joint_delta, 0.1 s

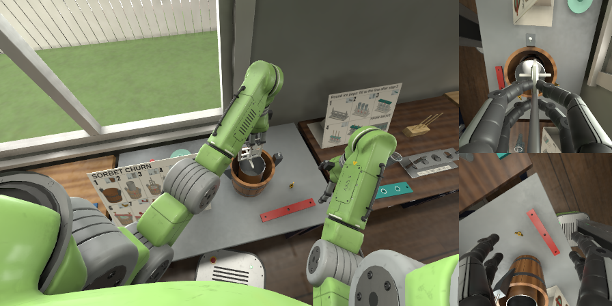R joints 17 -34 83 65 116 152 -75, 417 -301 252, 0 0 -100, -100 10 0, 118, tips 18 -67 147, 18 67 147, -18 67 147, -18 -66 147. L joints -26 5 83 27 115 153 -16, 512 -13 339, 1 1 -100, 93 38 1, 0, tips 19 6 146, 18 -9 147, -18 -9 146, -18 7 146. Torso joints 846. Base. Head 9 57. Camera 102 8 879, 53 8 -84, 15 -99 0

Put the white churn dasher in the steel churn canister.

R499499504499498502499501t500500500i500500500m500500500r500500500 L478488497504532467547500t500477486i500532480m500531481r500470481 T499 B500500500
